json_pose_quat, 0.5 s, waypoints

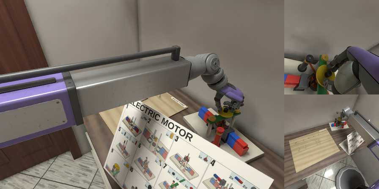R 918 -76 158, 4 0 -100, 82 -56 3, 26, tips 15 28 122, 24 69 123, 6 69 123, -8 30 71, -18 31 61. Base. Camera 387 -352 584, 41 72 -57, 86 -51 -3
{"arm": {"position": [0.918, -0.076, 0.158], "rotation": [0.009, 0.884, 0.467, 0.019], "gripper": 0.026, "thumb": [0.015, 0.028, 0.122], "index": [0.024, 0.069, 0.123], "middle": [0.006, 0.069, 0.123], "ring": [-0.008, 0.030, 0.071], "little": [-0.018, 0.031, 0.061]}, "base": [0.000, 0.000, 0.000]}

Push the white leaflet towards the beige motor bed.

{"arm": {"position": [0.919, -0.075, 0.177], "rotation": [0.010, 0.886, 0.463, 0.020], "gripper": 0.027, "thumb": [0.015, 0.027, 0.122], "middle": [0.006, 0.068, 0.123], "ring": [-0.009, 0.032, 0.078], "little": [-0.018, 0.032, 0.069]}}
